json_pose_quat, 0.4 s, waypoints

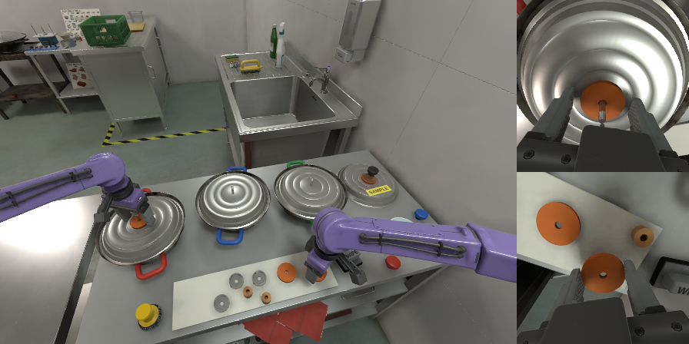R 379 -176 58, 0 0 -100, 71 -71 0, 53. L 530 346 111, 0 0 -100, -26 -97 0, 72. Base. Camera 132 -3 682, 72 -3 -70, -4 -100 0
{"right": {"position": [0.379, -0.176, 0.058], "rotation": [0.001, 0.924, 0.383, 0.002], "gripper": 0.053}, "left": {"position": [0.530, 0.346, 0.111], "rotation": [0.000, 0.991, -0.130, -0.002], "gripper": 0.072}, "base": [0.000, 0.000, 0.000]}

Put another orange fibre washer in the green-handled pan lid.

{"right": {"position": [0.481, -0.189, 0.117], "rotation": [0.000, 0.924, 0.383, 0.001], "gripper": 0.043}, "left": {"position": [0.529, 0.343, 0.135]}}
